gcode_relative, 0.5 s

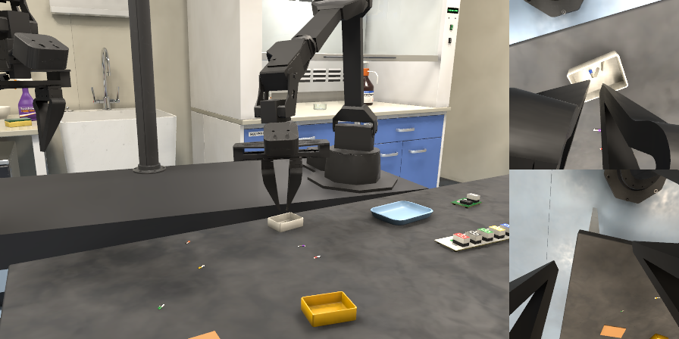R 307 -201 155, 3 0 -100, -59 81 -2, 66. L 328 177 40, 5 4 -100, 36 93 5, 10. Camera 928 -68 259, -92 30 -24, 31 95 0

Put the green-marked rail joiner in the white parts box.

T1 G91 G1 X0.0 Y0.1 Z0.0
T2 G91 G1 X56.9 Y-67.8 Z23.8 A-4.4 B-7.7 C-4.9 S15.3
